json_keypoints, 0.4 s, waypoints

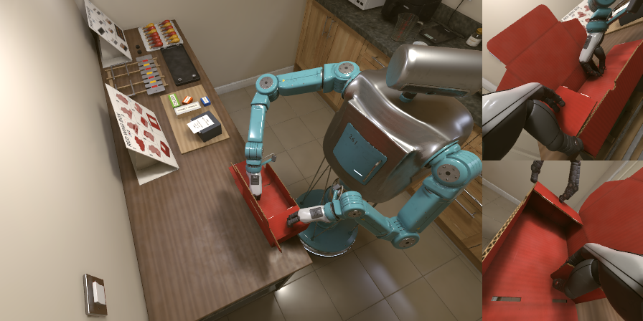R 507 -114 896, 1 1 -100, 51 86 1, 0, tips 17 40 123, 20 53 124, 5 51 124. L 433 88 971, 10 -12 -99, -93 35 -14, 69, tips 17 -3 124, 21 -89 125, 3 -85 123. Base. Camera 790 285 1897, -26 -49 -83, -88 48 -1
{"right": {"points": [505.6, -115.2, 1016.3, 501.5, -122.6, 896.2, 511.7, -105.4, 896.5], "thumb": [17.1, 40.0, 122.8], "index": [20.0, 52.6, 123.9], "middle": [4.7, 51.4, 123.8]}, "left": {"points": [420.9, 102.4, 1089.8, 392.0, 103.9, 965.2, 474.1, 72.8, 977.3], "thumb": [16.7, -3.3, 124.2], "index": [21.2, -89.5, 125.5], "middle": [3.0, -84.5, 122.6]}, "base": [0.0, 0.0, 0.000]}

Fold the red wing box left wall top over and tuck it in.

{"right": {"points": [504.5, -116.6, 1000.1, 498.8, -125.3, 880.2, 508.9, -108.1, 880.1], "thumb": [17.1, 55.1, 117.1], "index": [19.8, 43.0, 119.9], "middle": [4.8, 47.3, 122.1]}, "left": {"points": [452.8, 100.4, 1087.1, 416.2, 130.9, 968.5, 478.1, 68.6, 965.9], "thumb": [15.2, -5.8, 124.2], "index": [21.1, -87.6, 125.4], "middle": [3.7, -88.0, 125.3]}, "base": [0.0, -0.1, 0.000]}
